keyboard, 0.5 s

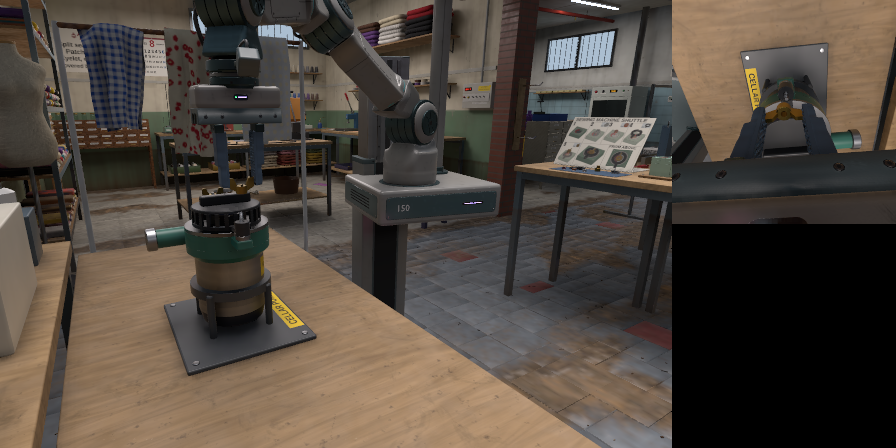R -134 90 578, -1 100 1, -88 0 -48, 35. Base. Camera 355, 0 27 96, 100 1 0

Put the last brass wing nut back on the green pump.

> a1 f5 s1 x35
